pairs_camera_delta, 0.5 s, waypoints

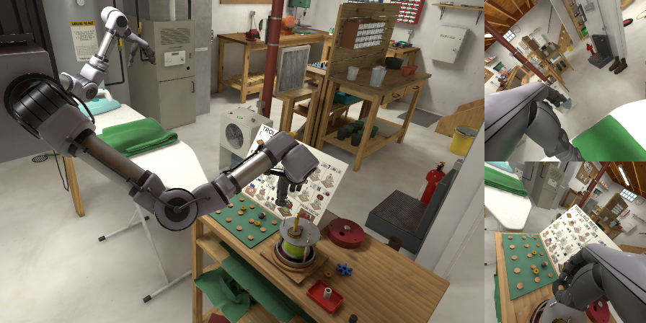R 120 115 985, -14 85 51, 14 -50 86, 18, tips 14 30 125, 22 62 125, 5 65 126, -12 42 56, -28 40 51. L -464 -454 1469, -7 86 51, -73 30 -61, 96, tips 15 12 123, 26 -105 124, 5 -106 125, -16 -106 122, -40 -102 103. Base. Camera 805, 7 -86 -51

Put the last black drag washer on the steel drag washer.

R: position x=+49 y=+17 z=-43 rotation rx=-0.9 ry=-0.1 rz=-3.4 grip=-14 thumb thumb_x=+2 thumb_y=+13 thumb_z=-3 index index_x=+0 index_y=-3 index_z=-1 middle middle_x=+0 middle_y=-6 middle_z=-2 ring ring_x=+0 ring_y=-1 ring_z=+0 little little_x=+0 little_y=-1 little_z=+1 | L: position x=+0 y=+0 z=+0 thumb thumb_x=+0 thumb_y=+0 thumb_z=+0 | base forward=+0 left=+0 turn_left=+0.0
